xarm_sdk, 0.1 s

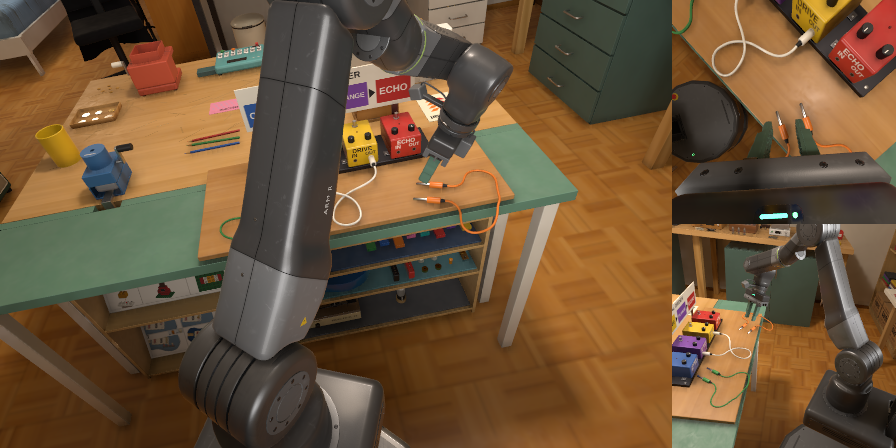R 574 -150 98, 9 35 -93, 97 -24 1, 32. Camera -105 -208 631, 66 27 -70, 26 -96 -13
arm.set_servo_cartesian([573.9, -150.3, 97.8, 179.7, -21.0, 76.4])
arm.set_gripper_position(248)

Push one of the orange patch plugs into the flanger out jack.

arm.set_servo_cartesian([568.5, -177.6, 93.0, 180.1, -20.6, 85.8])
